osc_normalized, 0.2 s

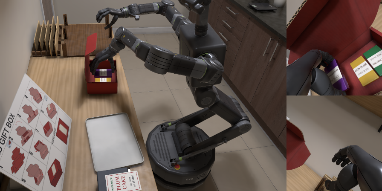R 547 -287 217, 70 30 -64, 59 25 77, 50, tips 15 14 124, 21 79 125, 4 80 126, -13 80 121, -28 82 109. L 554 44 108, 0 9 -100, -100 3 1, 85, tips 15 1 125, 21 -99 126, 4 -99 125, -12 -97 121, -28 -95 107. Base. Camera 559 1152 853, -16 -76 -63, -99 14 7

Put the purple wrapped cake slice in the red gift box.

[0.000, 0.000, 0.000, 0.000, 0.000, 0.000, -0.05, 0.000, 0.000, 0.000, 0.000, 0.000, 0.000, 0.000, 0.000, 0.000, 0.000, 0.000, 0.000, 0.000, 0.000, 0.000, 0.000, -0.027, -0.007, -0.006, -0.001, -0.007, -0.47, 0.000, 0.000, 0.000, 0.000, 0.000, 0.000, 0.000, 0.000, 0.000, 0.000, 0.000, 0.000, 0.000, 0.000, 0.000, 0.000, 0.000, 0.000]
